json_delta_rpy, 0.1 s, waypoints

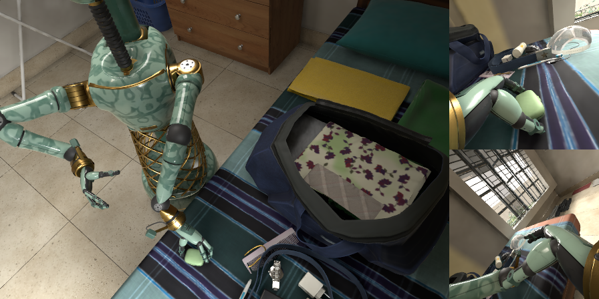R 380 -94 683, 34 94 -5, 93 -34 -10, 81, tips 13 -10 103, 18 89 104, 3 90 105. L 550 97 475, 47 -12 -88, -37 -93 -7, 70, tips 13 2 105, 17 -80 107, 4 -81 105. Camera 841 255 1397, -59 -1 -81, 15 98 -11

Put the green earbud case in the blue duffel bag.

{"right": {"position": {"x": 0.0, "y": 0.4, "z": 0.2}, "rotation": {"roll": -0.1, "pitch": -0.1, "yaw": 0.0}}, "left": {"position": {"x": 0.6, "y": 0.4, "z": 0.6}, "grip": 0.77, "thumb": {"thumb_x": 0.0, "thumb_y": -5.0, "thumb_z": 0.0}, "index": {"index_x": 0.2, "index_y": -2.7, "index_z": -1.2}, "middle": {"middle_x": 0.0, "middle_y": 6.3, "middle_z": 0.0}}}
